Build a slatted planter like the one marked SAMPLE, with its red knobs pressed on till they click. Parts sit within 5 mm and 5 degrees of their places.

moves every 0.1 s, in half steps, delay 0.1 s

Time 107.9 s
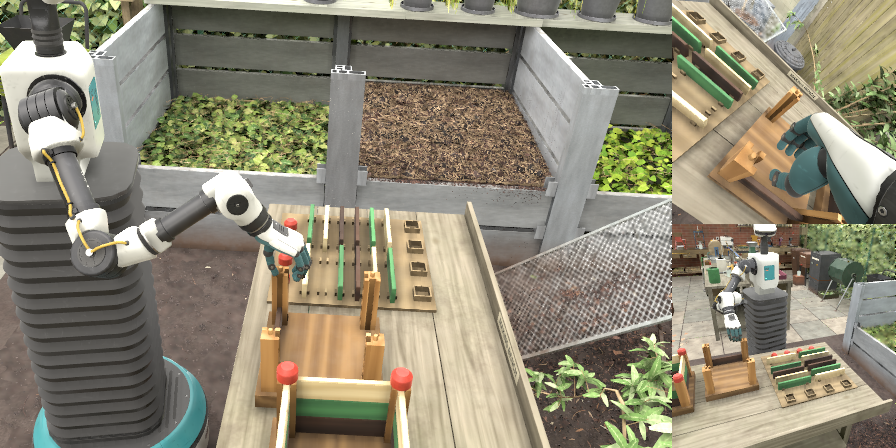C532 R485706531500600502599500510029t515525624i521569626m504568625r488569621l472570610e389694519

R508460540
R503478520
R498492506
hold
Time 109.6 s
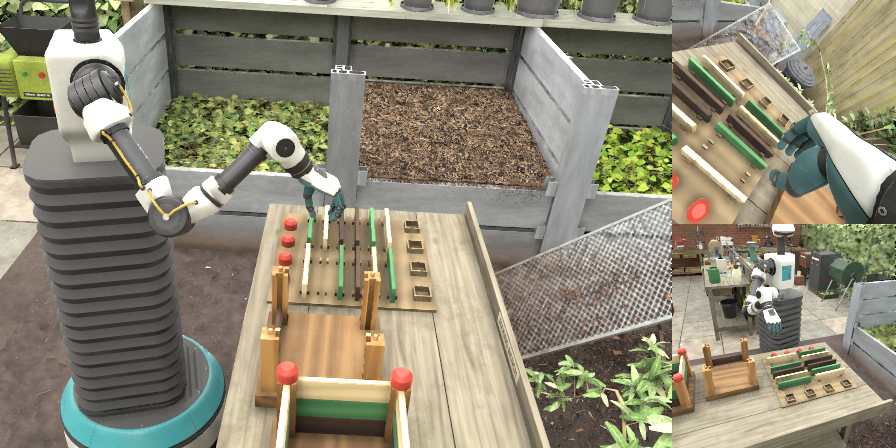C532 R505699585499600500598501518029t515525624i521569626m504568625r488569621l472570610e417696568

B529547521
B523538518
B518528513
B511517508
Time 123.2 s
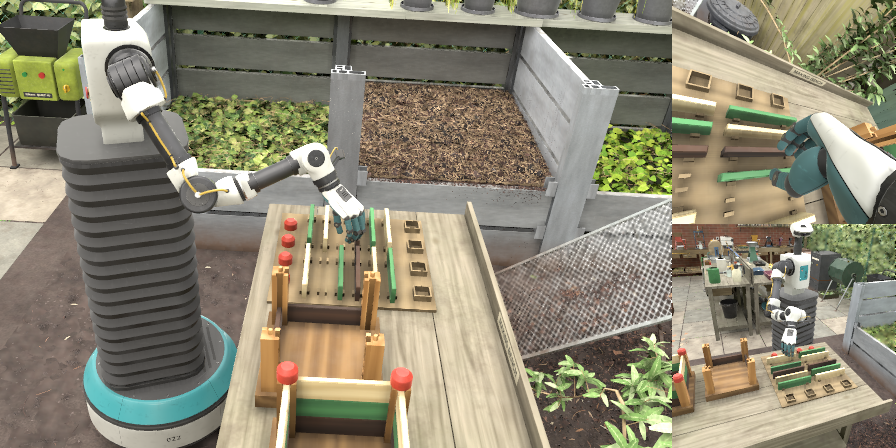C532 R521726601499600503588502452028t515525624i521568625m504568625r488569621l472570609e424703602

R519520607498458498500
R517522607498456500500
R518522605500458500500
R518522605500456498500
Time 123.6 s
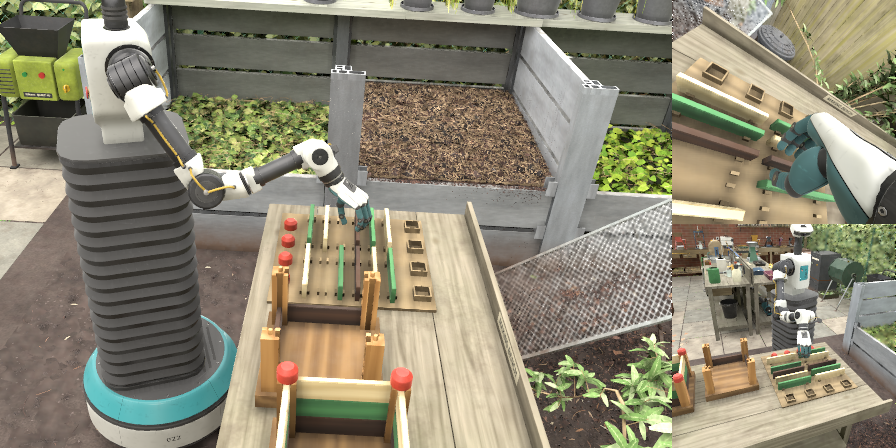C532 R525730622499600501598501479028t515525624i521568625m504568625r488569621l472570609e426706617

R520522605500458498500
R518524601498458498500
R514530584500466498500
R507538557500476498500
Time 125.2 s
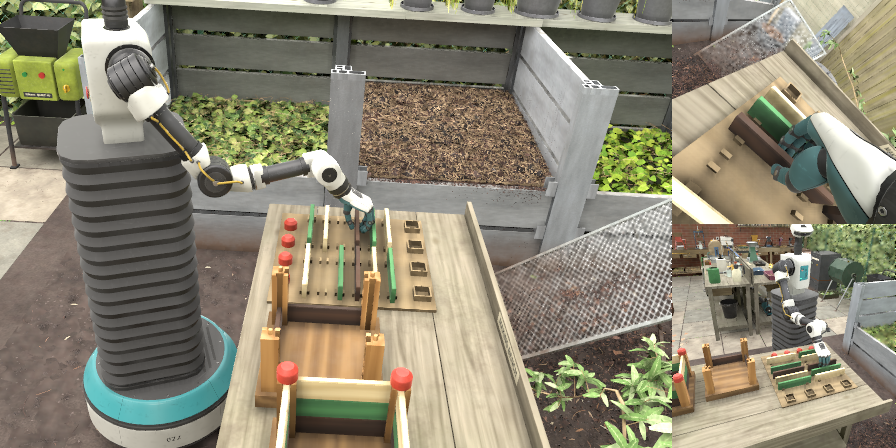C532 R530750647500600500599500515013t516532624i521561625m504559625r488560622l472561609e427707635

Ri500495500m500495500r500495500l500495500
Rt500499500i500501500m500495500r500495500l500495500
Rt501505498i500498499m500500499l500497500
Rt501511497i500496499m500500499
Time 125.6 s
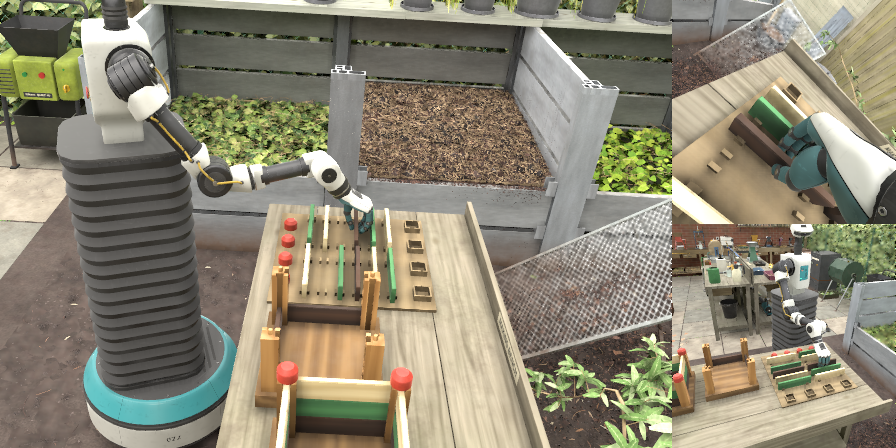C532 R530750647500600500599500515010t515532625i521559626m504555626r488554622l472555609e427707635

Rt501515496i499493498m500498498
Rt501512496r500498499
Rt501512496i499491497m500495498r500497499l500499500
hold
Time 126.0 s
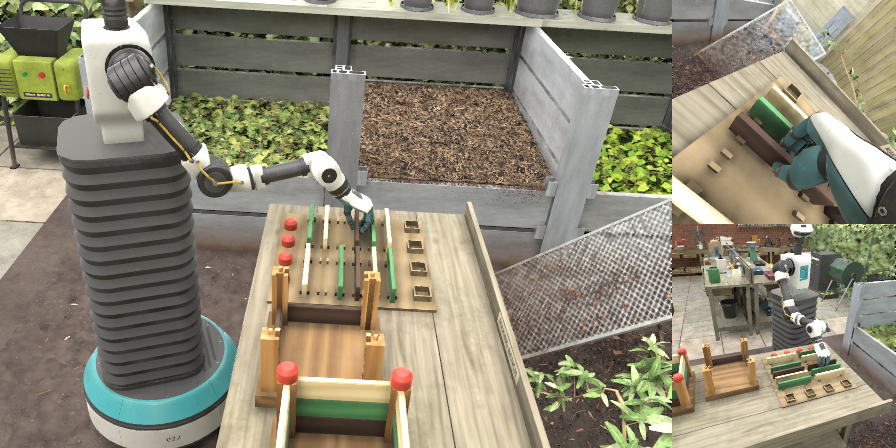C532 R530750647500600500599500515008t515535624i521559626m504557625r487554622l472555609e427707635

Ri500492497
R498480500
R498450500
R498418500
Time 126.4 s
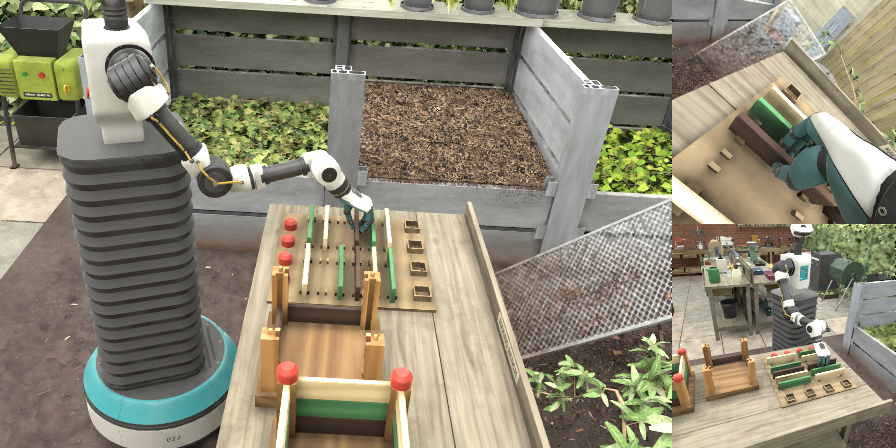C532 R530749647500600500599500515007t515535624i521558625m504556625r487553622l472554609e427707635

R498394502
R497390488
R501394462
R502412432
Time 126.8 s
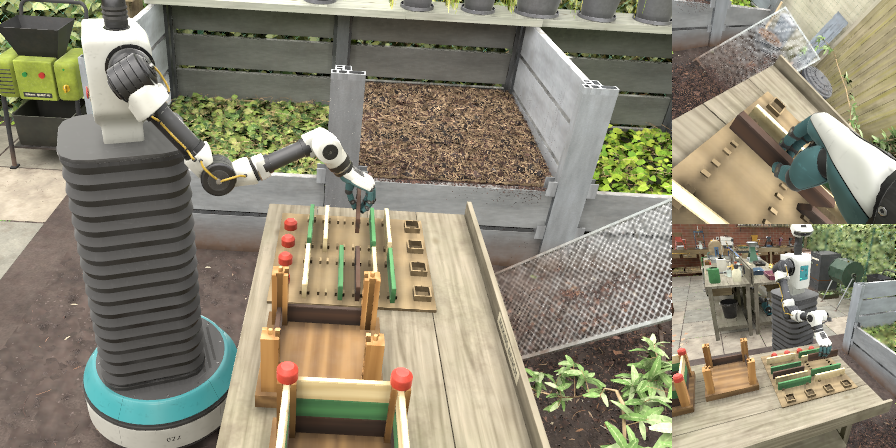C532 R530730645500600500599500515007t516535624i521559625m504556625r487553622l472554609e430705634

R503428410t499512496r501498499
R502440400
R503446396
R502444398
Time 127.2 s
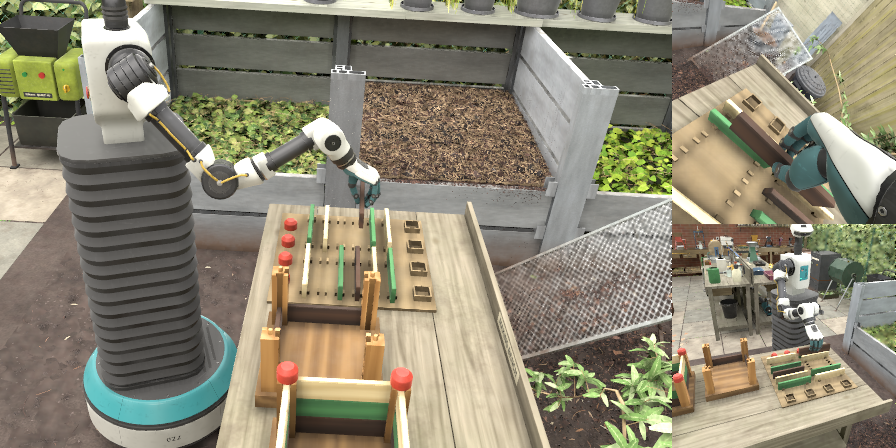C532 R531717628500600500599500515007t515535624i521559625m504556625r488553622l472554609e434700620

R502444398
R502444400
R503446396
R502446398
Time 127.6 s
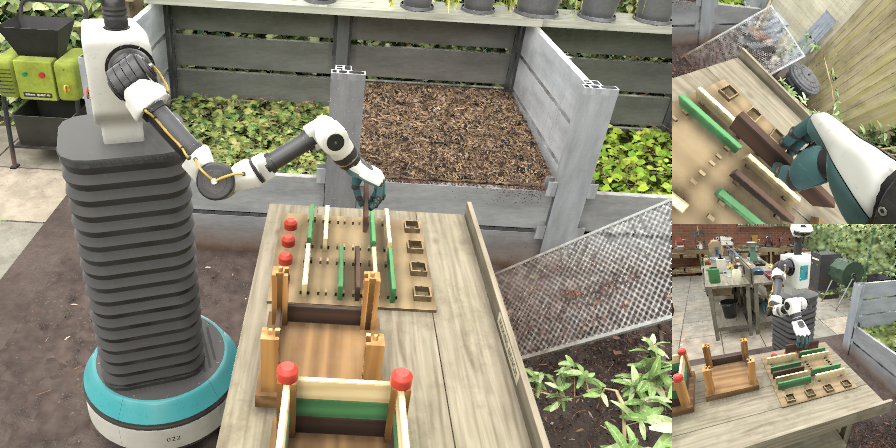C532 R533707607500600500599500515007t515535624i521559625m504556625r488553622l472554609e436692602

R502444398
R501448405
R502456420
R500468448
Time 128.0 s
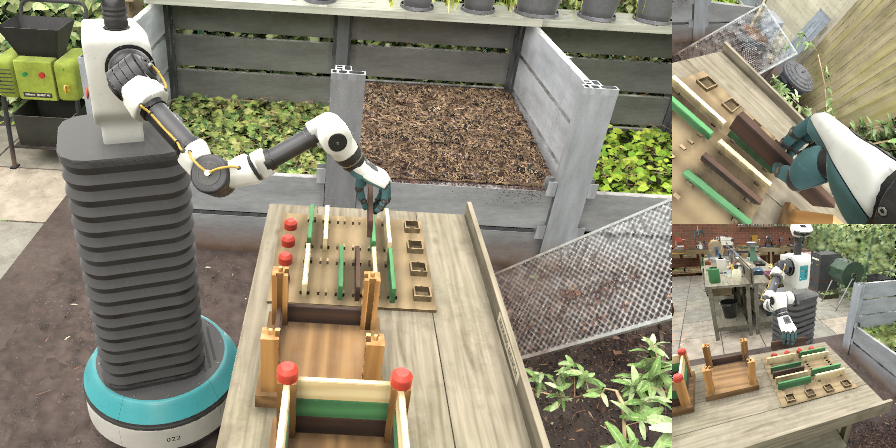C532 R534697588500600500599500515007t515535624i521559625m504556625r488553622l472554609e437681589

R499482476
hold
hold
hold
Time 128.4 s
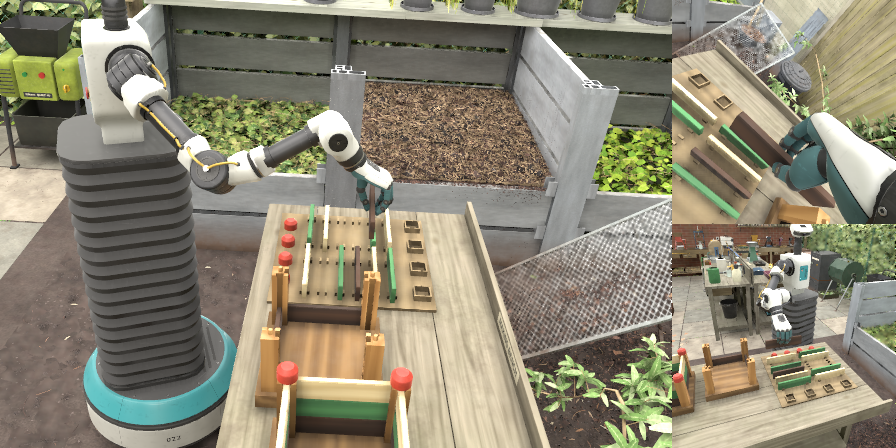C532 R534695582500600500599500515007t515535624i521559625m504556625r488553622l472554609e437677586

R496496502
hold
B499497500
B497493500
B495487500
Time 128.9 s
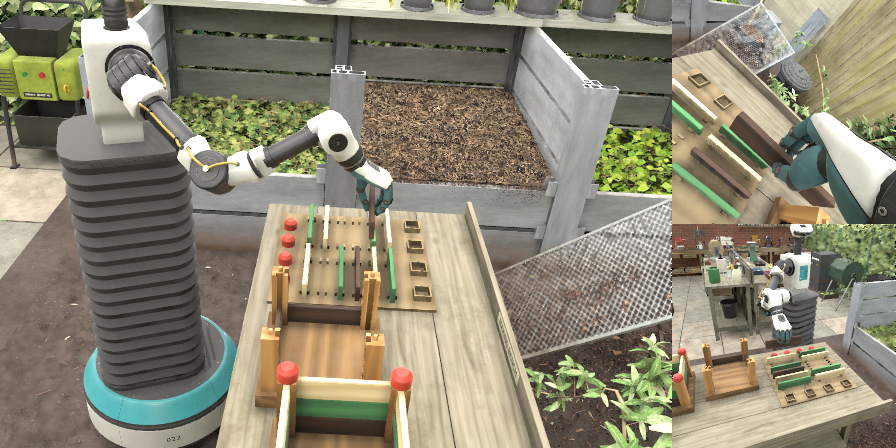C532 R534695582500600500599500515007t515535624i521559625m504556625r488553622l472554609e437677586

B493482500
B492477500
B490473500
B489468500
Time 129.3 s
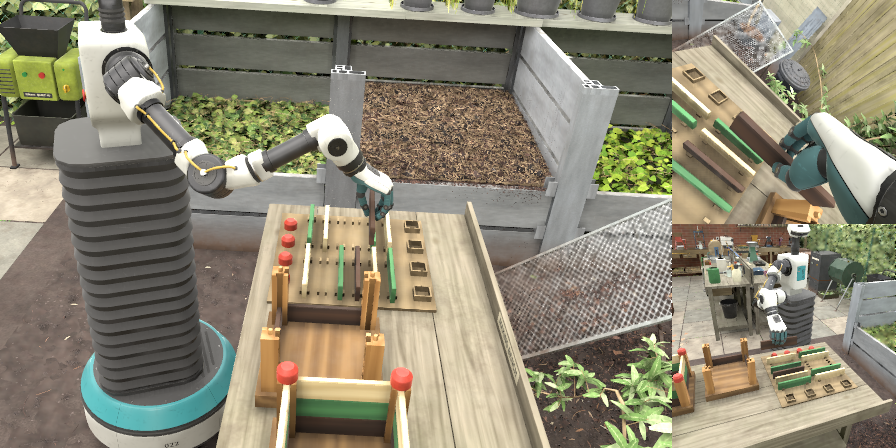C532 R534695575500600500599500515007t515535624i521559625m504556625r488553622l472554609e437677578

B487465500
B486462500
B485460500
B485459500
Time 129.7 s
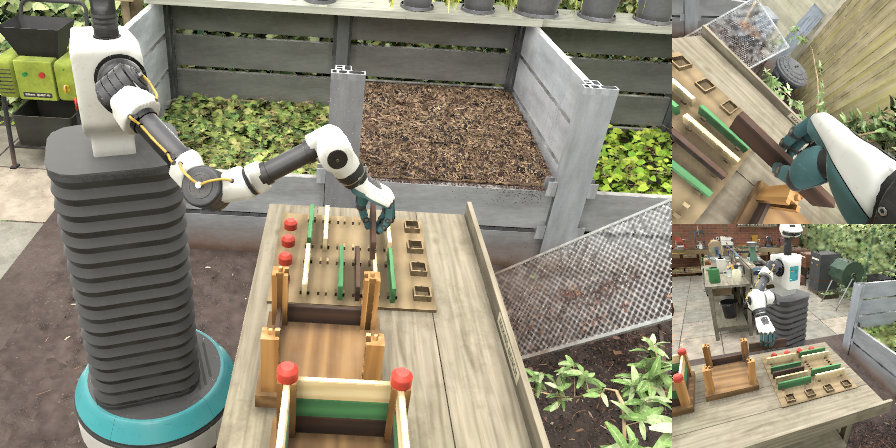C532 R534695560500600500599500515007t515535624i521559625m504556625r488553622l472554609e436677563

B485459500
B485459500
B485459500
B485461500
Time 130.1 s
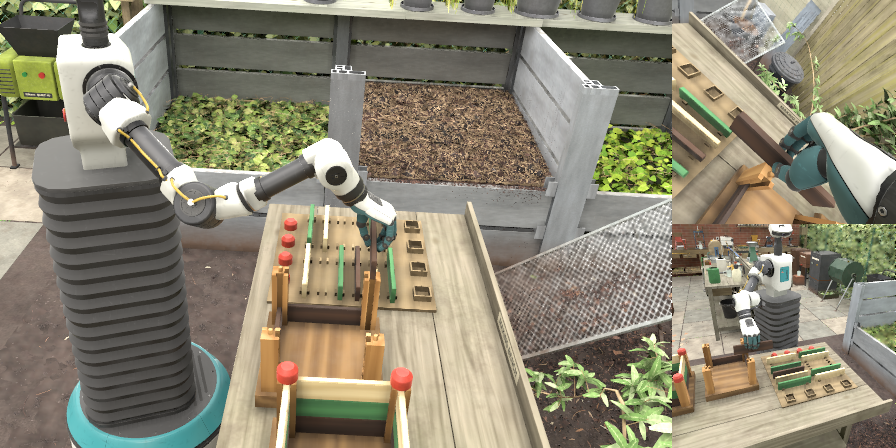C532 R533695541500600500599500515007t515535624i521559625m504556625r488553622l472554609e436677545

Rt498512496 B486463500
B488466499
B489469499
B491474500
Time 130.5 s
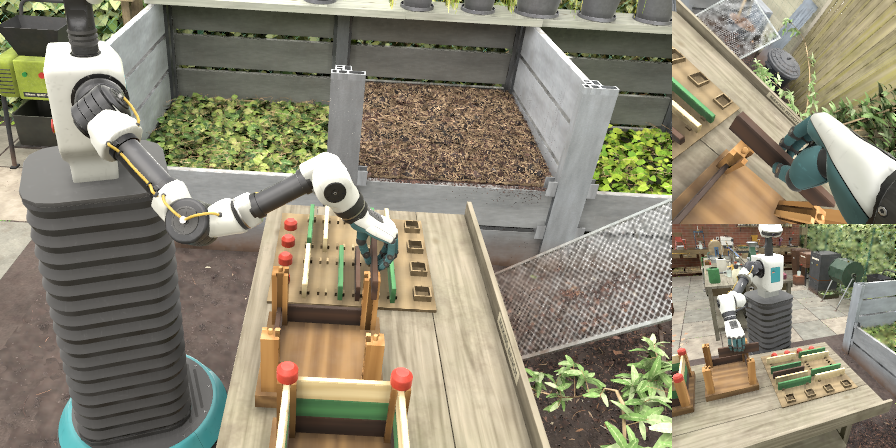C532 R532695524500600500599500515007t515535624i521558625m504556625r488553622l472554609e436677528

B492479501
B494484500
B496489500
B498494500
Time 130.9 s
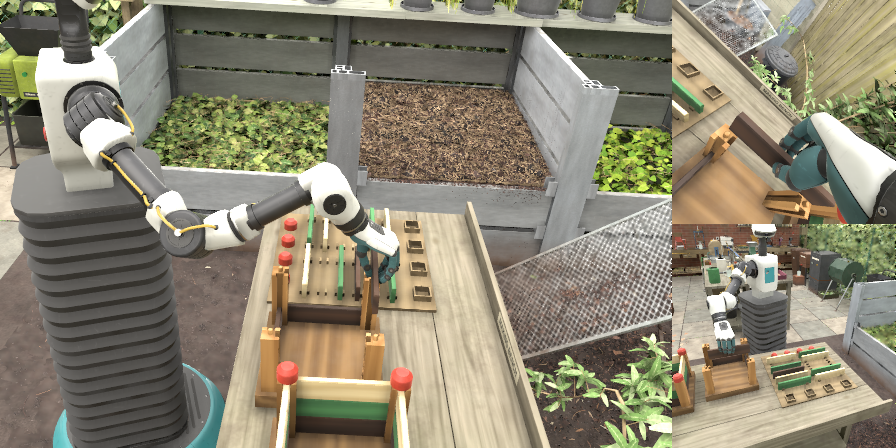C532 R532695514500600500599500515007t515535624i521558625m504556625r488553622l472554609e435678518

hold
hold
hold
hold
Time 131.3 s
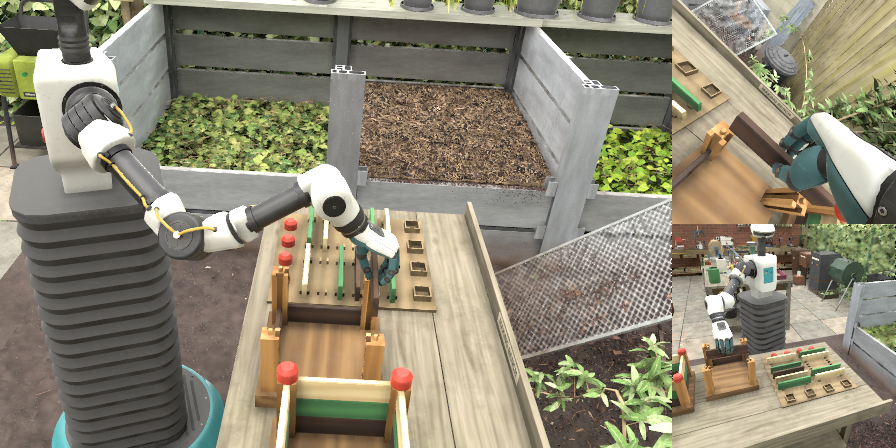C532 R532695513500600500599500515007t515535624i521558625m504556625r488553622l472554609e435678517

hold
R500516498500498500500
R504534500
R504546502500498502500
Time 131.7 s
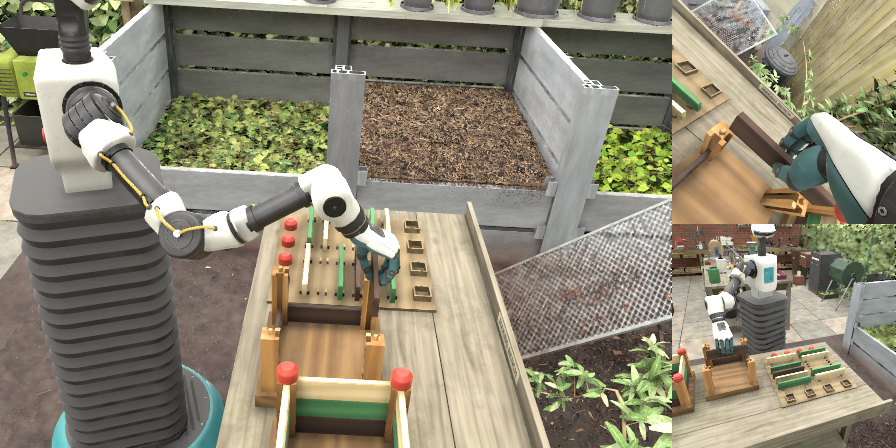C532 R532695513500600500599500515007t515535624i521558625m504556625r488553622l472554609e435678517

R500540502
R498528502
R496522502
R496516502
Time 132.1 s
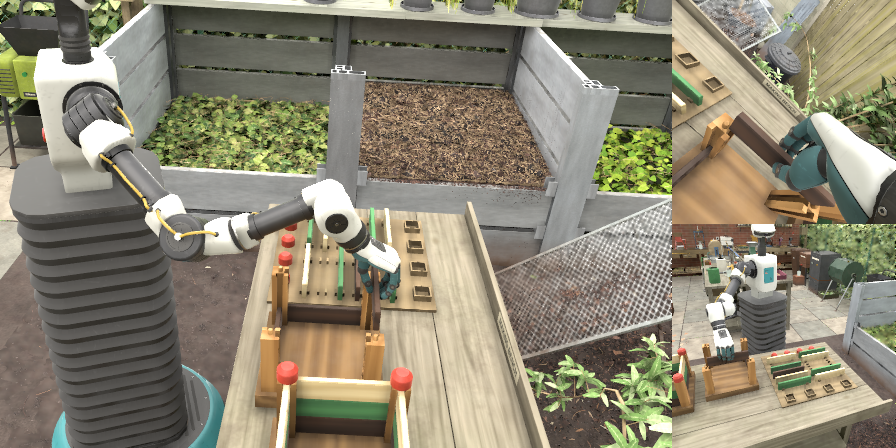C532 R533704513499600500599501516007t515535624i521558625m504556625r488553622l472554609e435680518

R496516502
R498516502
R498516502
R496508502
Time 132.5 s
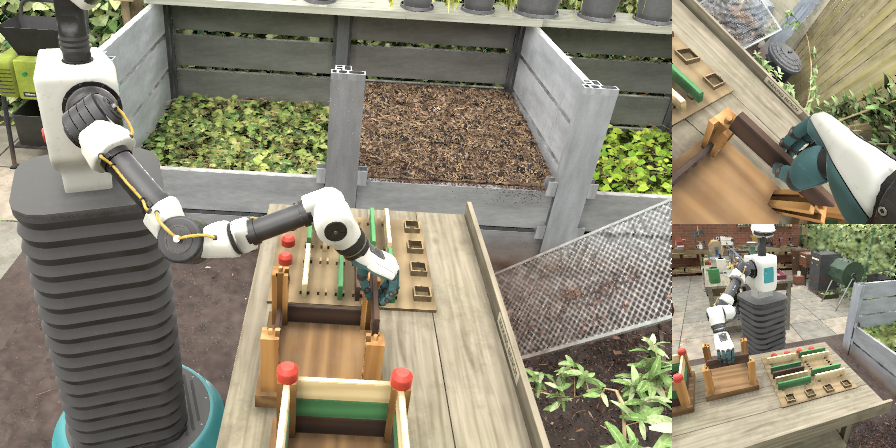C532 R533708513499600500599501516007t515535624i521558625m504556625r488553622l472554609e434682518

R496502502
hold
hold
R498520502
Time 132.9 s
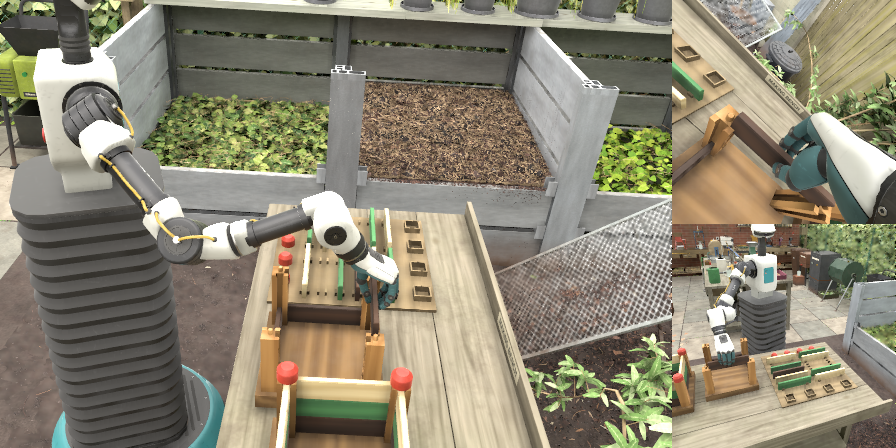C532 R533710513499600500599501516007t515535624i521558625m504556625r488553622l472554609e433682519

R498548502
R496576502
R496584502
R496592503
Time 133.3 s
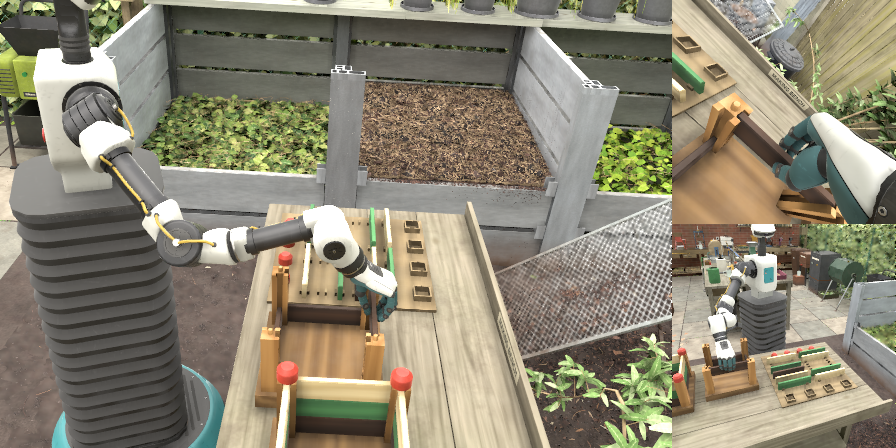C532 R533721513499600500599501516007t515535624i521558625m504556625r488553622l472554609e432685520

R496590502
R496578502
R496560502
R498540502
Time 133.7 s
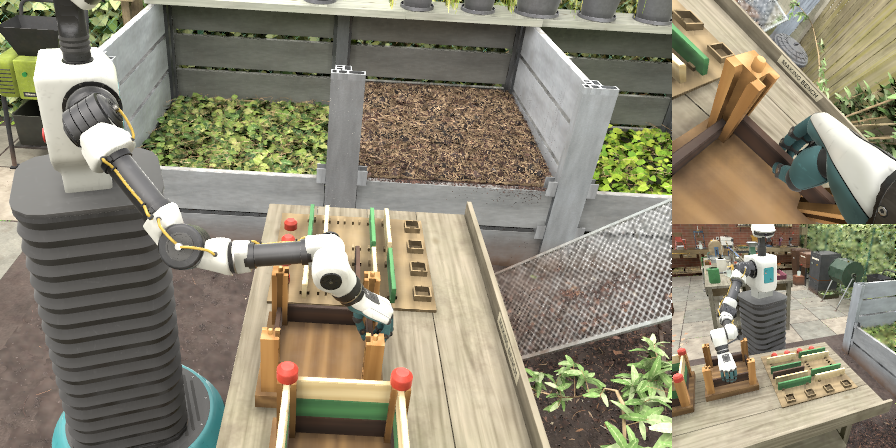C532 R533738513499600500599501516007t515535624i521558625m504556625r488553622l472554609e431689524

R498526502
R498510502
hold
hold
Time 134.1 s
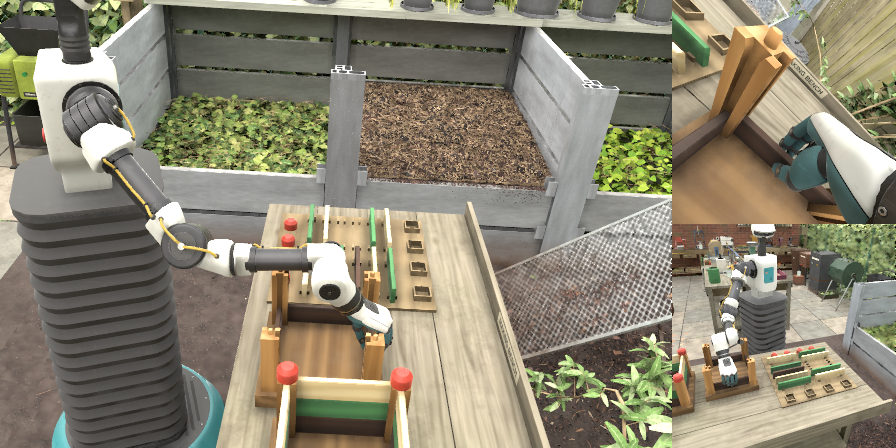C532 R533743513499600500599501516007t515535624i521558625m504556625r488553622l472554609e432690526

Rt499509498i500495499m500497499r500499499
Rt500503499i500498499m500499499r500499500
Rt500499500i500501500m500501500r500501500l500501500
Rt500497500i500503500m500503500r500503500l500504500
Rt500495500i500505500m500505500r500505500l500506500
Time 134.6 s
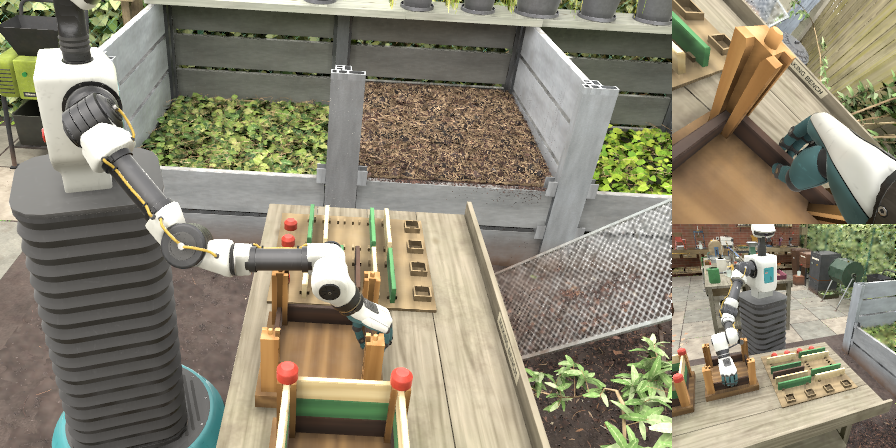C532 R533743513499600500599501516009t515533624i521559625m504556625r488553622l472554609e432690527

Rt500491500i500510500m500512500r500513500l500512500
Rt500494500i500507500m500510500r500512500l500509500
Rm500506500r500509500l500509500
Rr500504500l500506500
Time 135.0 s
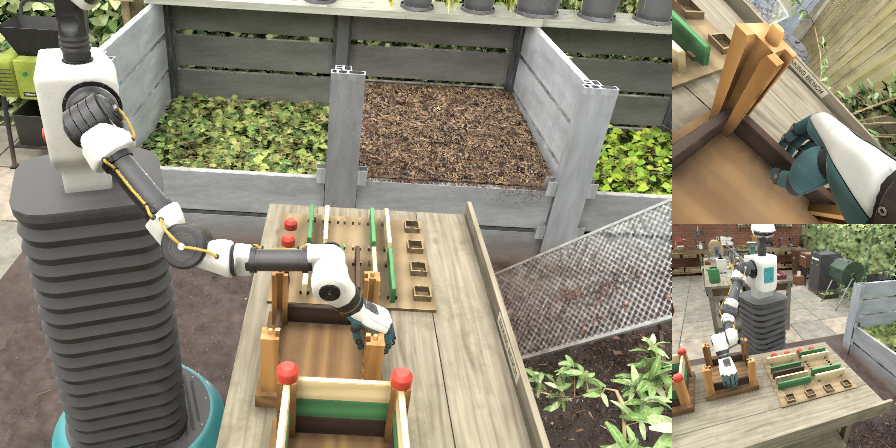C532 R533744513499600500599501516027t515526624i521568625m504567625r488565621l472565609e432690527

hold
R496490502
R496462502
R496428502
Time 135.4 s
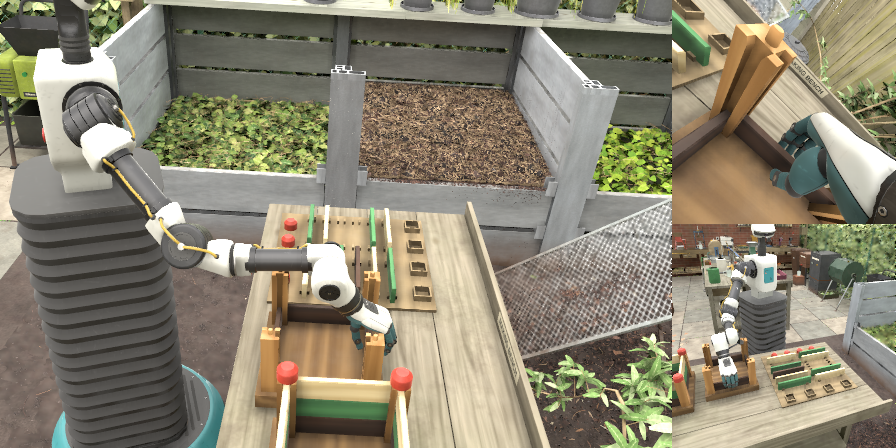C532 R533743513499600500599501516028t515525624i521568625m504568625r488569622l472571609e432690526

R498396502
R498382502
R498372502
R498370504
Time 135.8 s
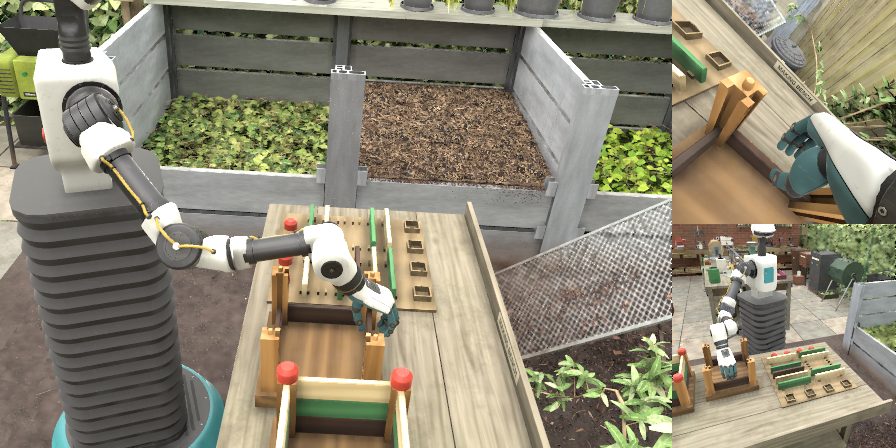C532 R533727513499600500599501516028t515525624i521568625m504568625r488569622l472571609e431687521

R496378518
R495392538
R493428574
R493466606
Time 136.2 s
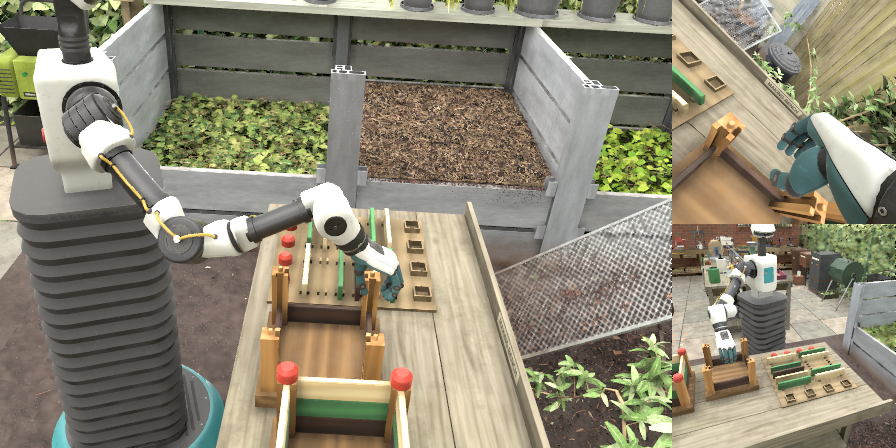C532 R533704515499600500599501516028t515525624i521568625m504568625r488569622l472571609e434681519

R493494624500500500500
R493502626
R491514624
R491524622
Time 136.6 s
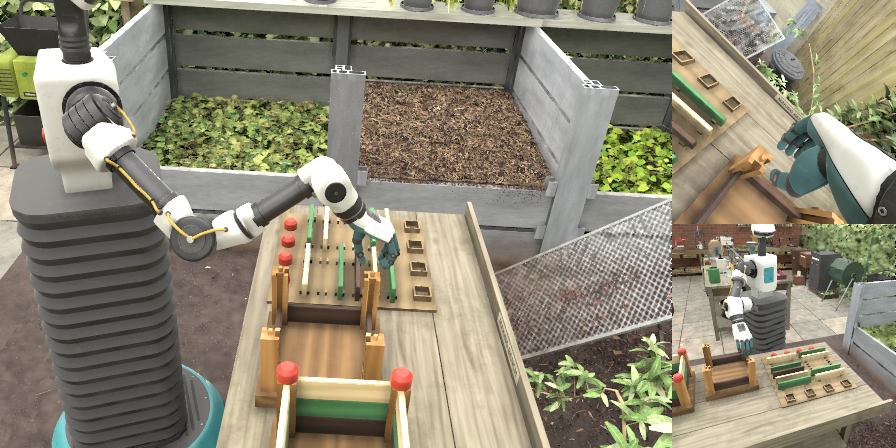C532 R532700537499600500599501516028t515525624i521569625m504568625r488569622l472571609e437688531

R492540616
R493552610
R492566604
R492574598500502498500
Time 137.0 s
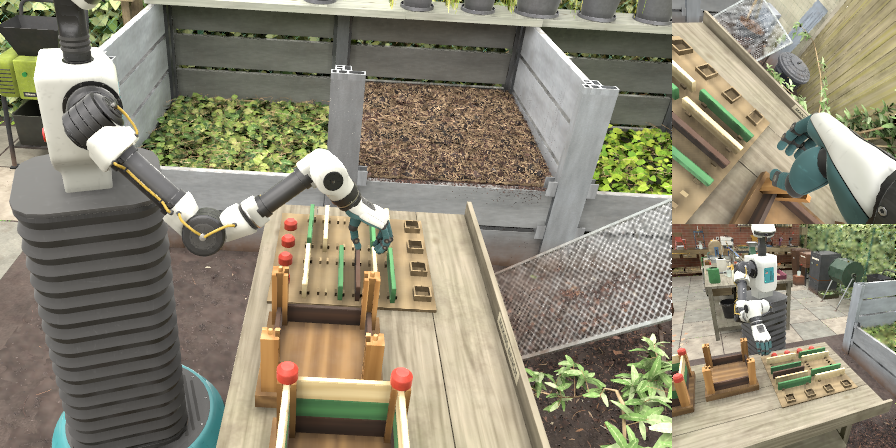C532 R531708560499600500599501516028t515525624i521569625m504568625r488569622l472571609e437696550

R493578592
R493580592
R493580592
R493580590
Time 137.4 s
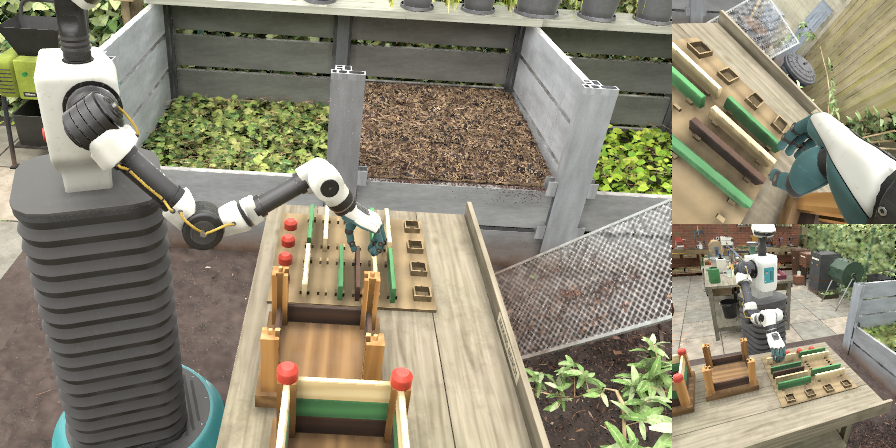C532 R530723578500600500599500515028t515525624i521569625m504568625r488569622l472571609e432702566

R495574572
R495564546
R495540522
hold
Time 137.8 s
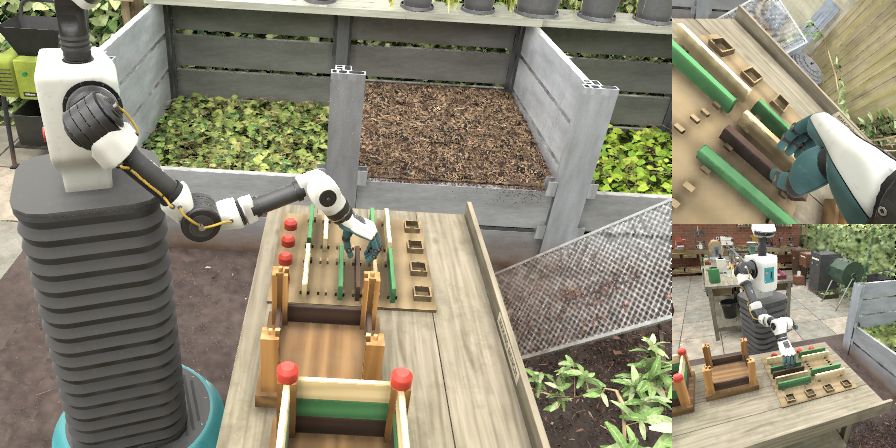C532 R529738592500600500599500515028t515525624i521569625m504568625r488569622l472571609e428704577

R498498502
hold
hold
R498516502t500506500i500495500m500495500r500495500l500495500
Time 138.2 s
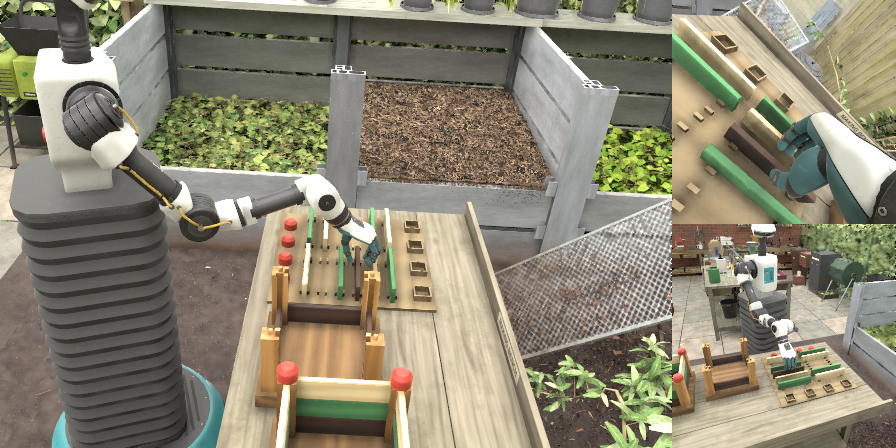C532 R529741593500600500599500515028t515525624i521569625m504568625r488569622l472571609e427704577

R498536502
R498550502i500495500m500495500r500495500l500495500
R498544500t500504500i500495500m500495500r500495500l501495500
R498526500t500504500i500495500m500495500r500495500l501495500
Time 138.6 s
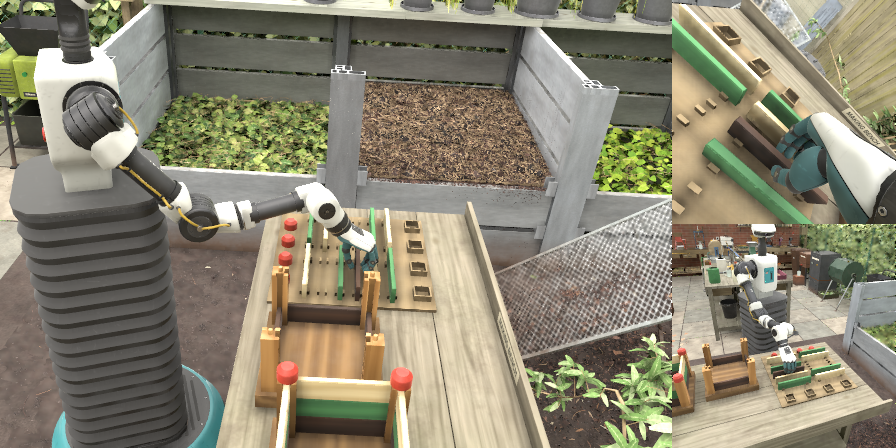C532 R529748593500600500599500515017t515531624i521563625m504563625r488563622l472565609e427705577

Rt500504500i500495500m500495500r500495500l500495500
R498496502t500504500m500495500r500495500l500495500
Rt500499500i500500499m500495500r500495500l500495500
Rt500499500m500497500r500495500l500495500
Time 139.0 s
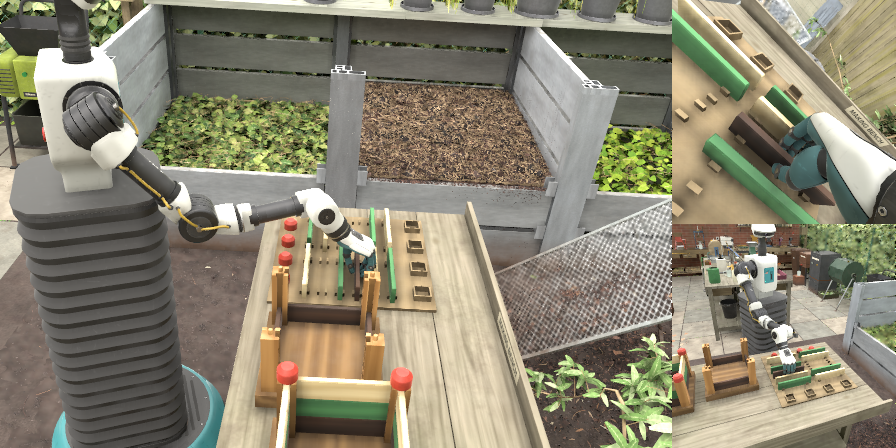C532 R529750593500600500599500515010t515534625i521560626m504557626r488557622l472559609e426705577

Rt501506498i500495499m500499499r500496500l500496500
Rt501513497i500493499
Rt501516495i499492498m500498498
Rt501514495r500497499
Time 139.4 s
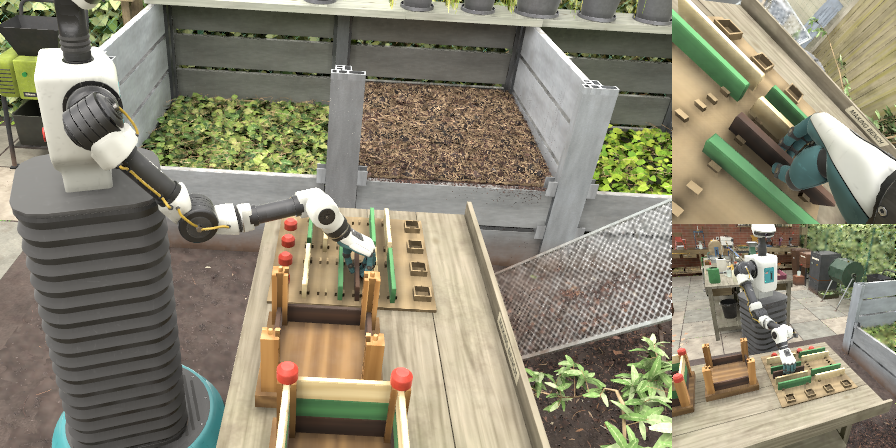C532 R529750593500600500599500515008t515535624i521559626m504557625r487553622l472554609e426705577

Rt501513496i499491497m501496498
Rr501496498
R498492502
R498464502
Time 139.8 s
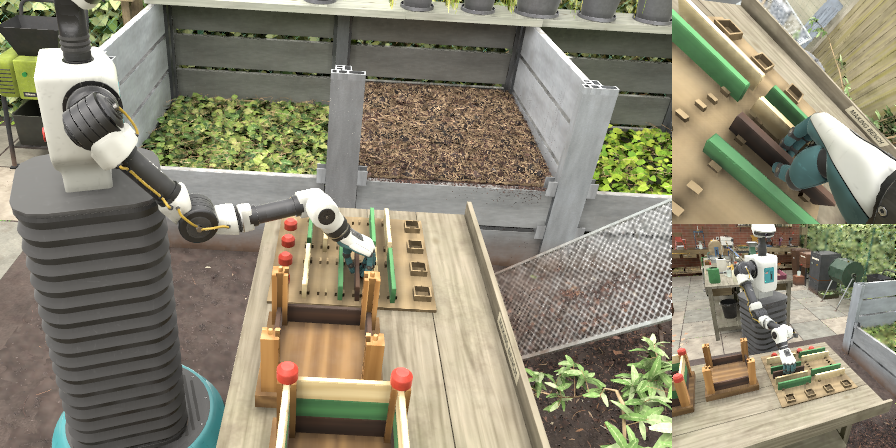C532 R529751593500600500599500515008t515535624i520558626m504556625r487553622l472554609e426705577

R498430502
R498398500m500497499r500498499
R495386493500502500500
R491386471500512500500
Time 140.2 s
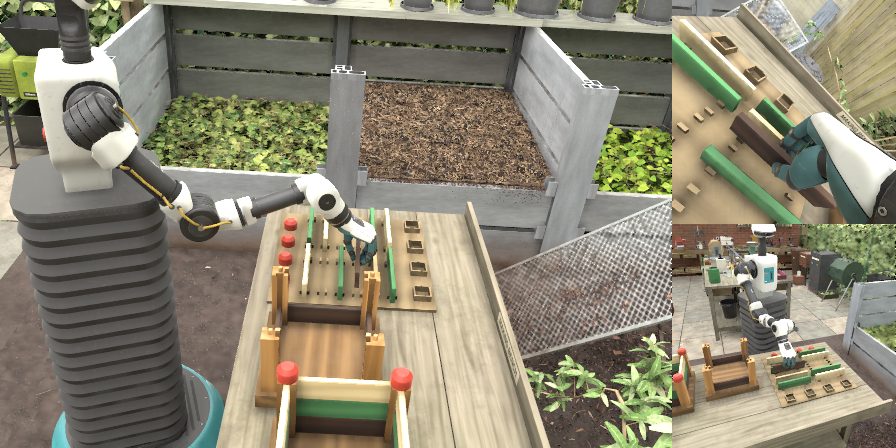C532 R529737593500600500599500515008t515535625i521558626m504556625r488552621l472554609e427704577

R486398446500524500500
R481418421500534502500
R479432407500538502500
R478438401498542500500
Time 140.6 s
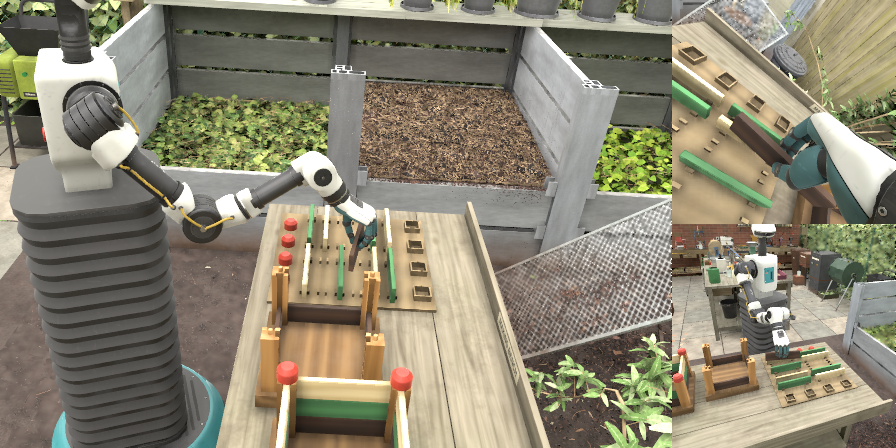C532 R527719582500600501600500498008t515535625i521558626m504556625r488552622l472554609e430703573

R478438401498542500500
R477438403500542500500
R477440403500542502500
R477442403500542500500
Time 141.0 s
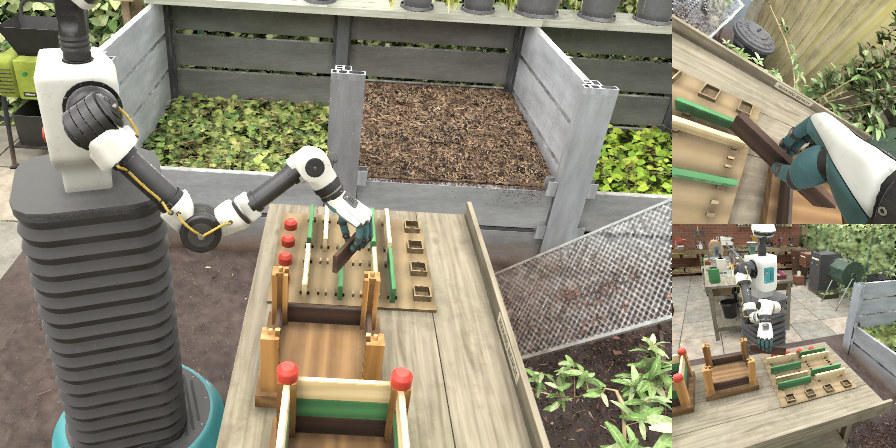C532 R523708562500600500596500470008t515535625i521558626m504556625r488552622l472554609e432702563

R477446403500542500500
R477454403500542500500
R476460400498542502500t500514495i500491497m500498499
R475468402498542502500
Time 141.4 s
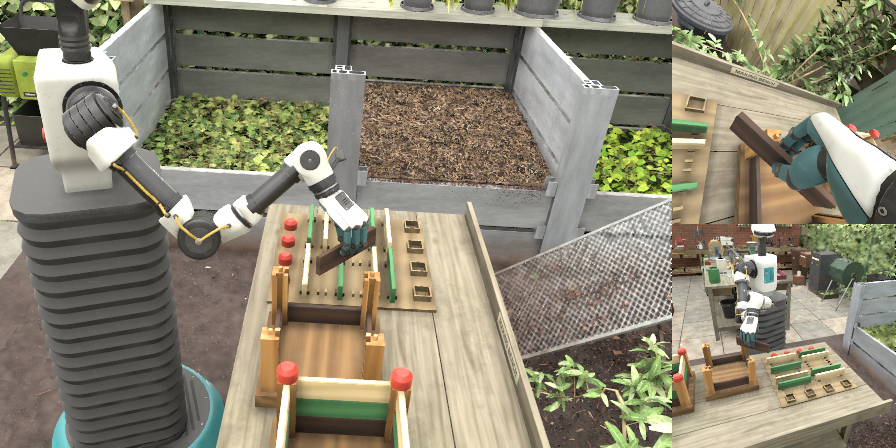C532 R519699542500600501583500444008t515535624i521558626m504556625r488552622l472554609e434699550

R477474403498542500500
R477482403500542500500
R477488403500542500500
R475492402500542500500
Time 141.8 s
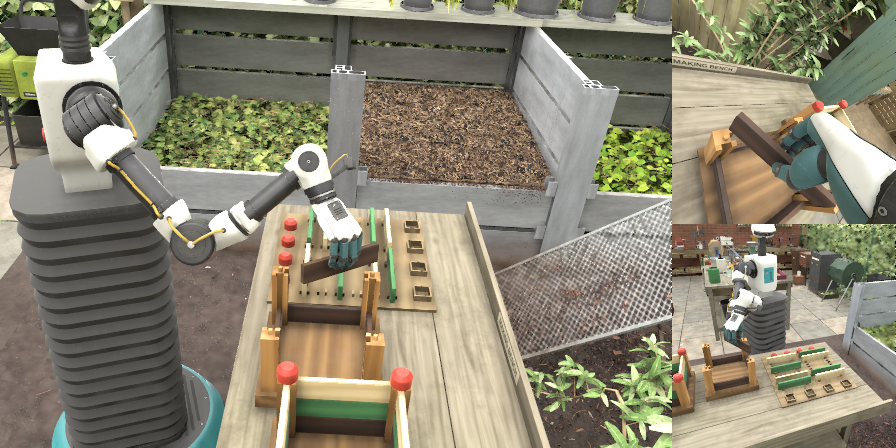C532 R515695523500600501564500423007t515535624i521558626m504556625r487553622l472554609e434694536

R475496404498540500500
R475494402498542500500
R477496403500542500500t499513496
R478496401500542500500
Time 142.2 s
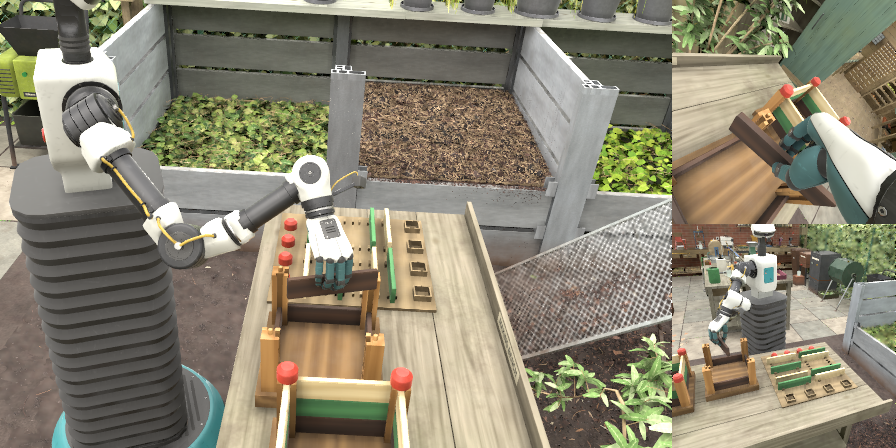C532 R511695504500600500540500408007t515535624i521558626m504556625r487553622l472554609e432689524

R477500407500540500500
R482520431498530500500
R487538458498520500500
R494534483
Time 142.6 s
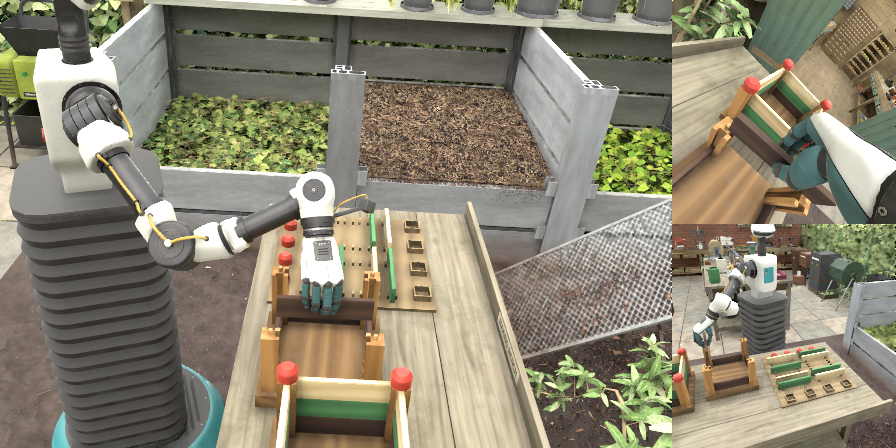C532 R508698487500600500517500402008t515535624i521558626m504556625r487553622l472554609e430683515

hold
R498498502500500500500
hold
hold
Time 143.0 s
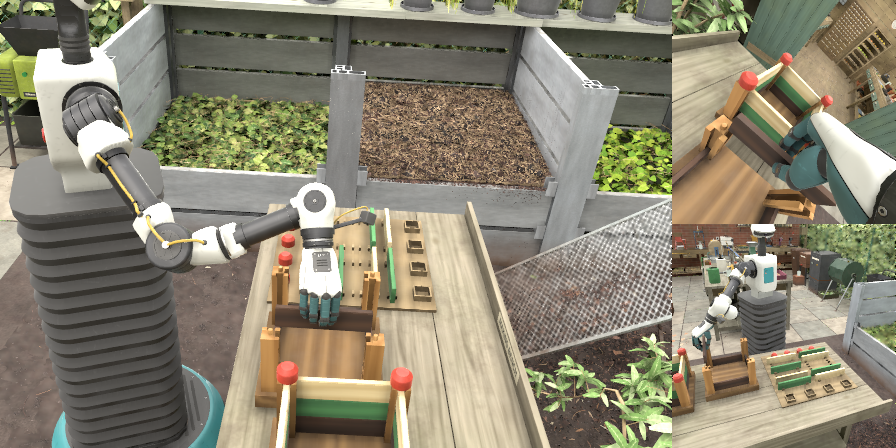C532 R507701485500600500515500401008t515535624i521558626m504556625r487553622l472554609e428684514

R498498502502500498500
R498502500504500497500
R496510500504500497500
R496514500
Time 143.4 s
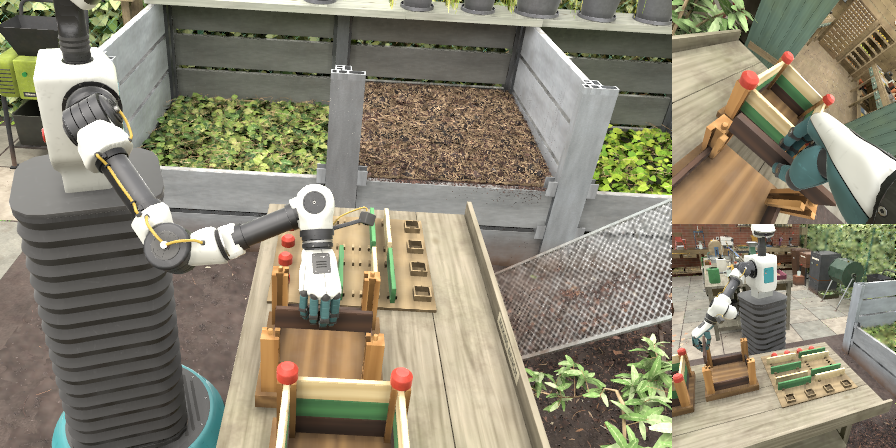C532 R507702485501600502515502401008t515535624i521558626m504556625r487553622l472554609e428684514

R498514502
R498514502
R498516504
R498518502
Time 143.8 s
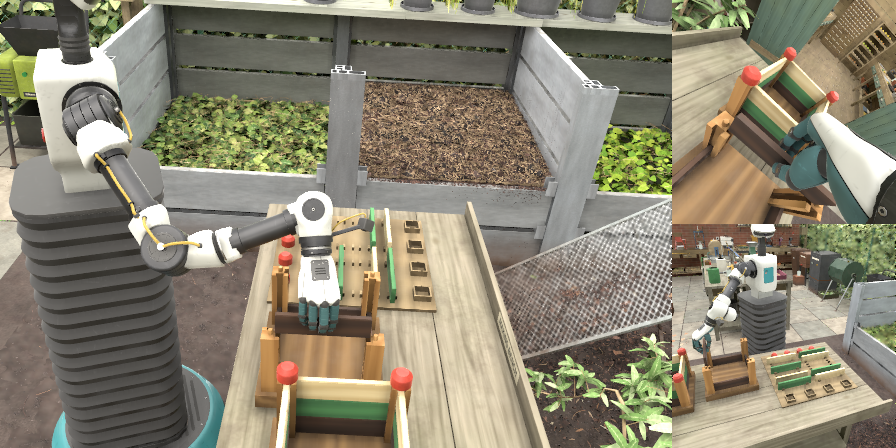C532 R507706485502600503515502401008t515535624i521558626m504556625r487553622l472554609e426684513

R498518502
R498516502
R498508502
hold
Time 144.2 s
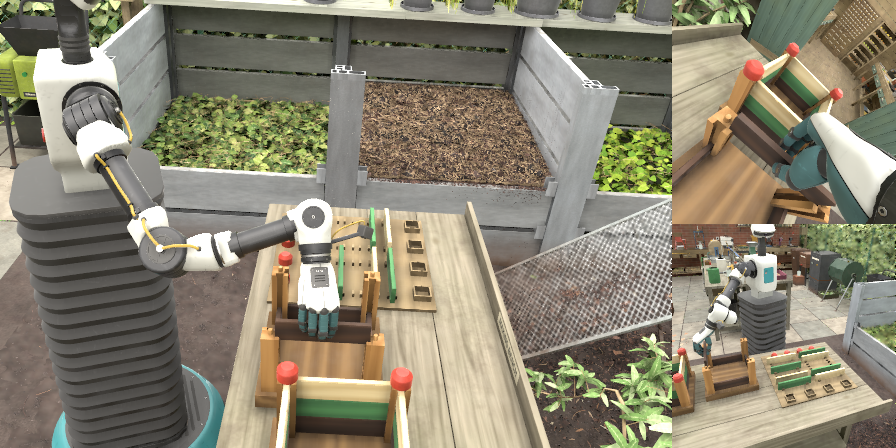C532 R507710485502600503515502401008t515535624i521558626m504556625r487553622l472554609e425686513

hold
R498496504
hold
R498510502
R498534502
R498562502
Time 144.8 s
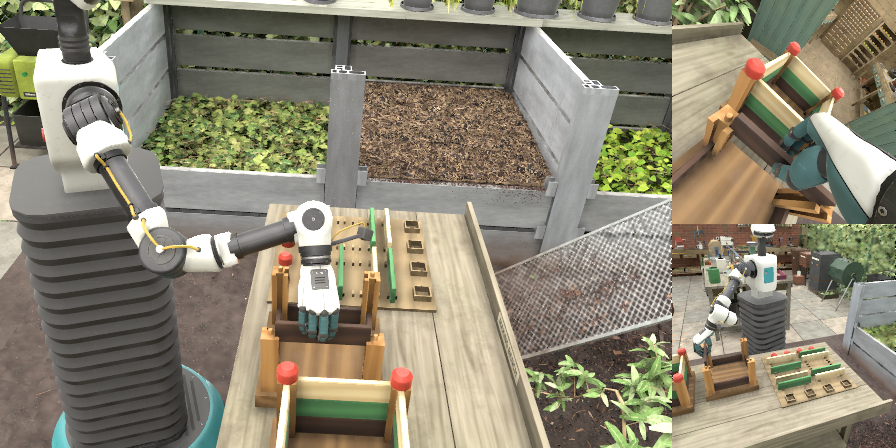C532 R507712485502600503515502401008t515535624i521558626m504556625r487553622l472554609e425686513

R498580502t500513496i500490497m500499500
R498590502
R498592502
R498584502498500500500
